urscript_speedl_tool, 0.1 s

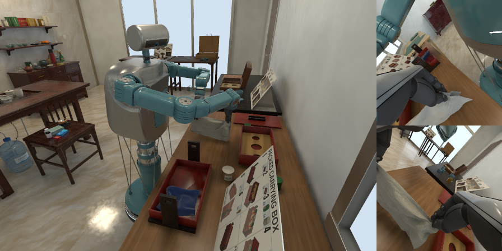R 225 519 1036, 2 100 7, 28 -7 96, 0, tips 14 38 124, 24 46 124, 5 50 126. L 33 518 1081, 2 100 6, 28 -6 96, 0, tips 16 -39 125, 23 -50 125, 4 -47 125. Base. Camera 664, -1 47 88, 100 3 0

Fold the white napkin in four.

speedl(in_tool([0.002, 0.162, -0.017, 0.16, 0.00, 0.00]), a=5) # right
rq_move(255) # right
set_thumb([0.000, 0.000, 0.000]) # right
set_index([0.000, 0.000, 0.000]) # right
set_middle([0.000, 0.000, 0.000]) # right
speedl(in_tool([0.005, 0.158, -0.015, 0.18, -0.01, 0.00]), a=5) # left
rq_move(255) # left
set_thumb([0.000, 0.000, 0.000]) # left
set_index([0.000, 0.000, 0.000]) # left
set_middle([0.000, 0.000, 0.000]) # left
set_base([0.000, 0.000, 0.00])
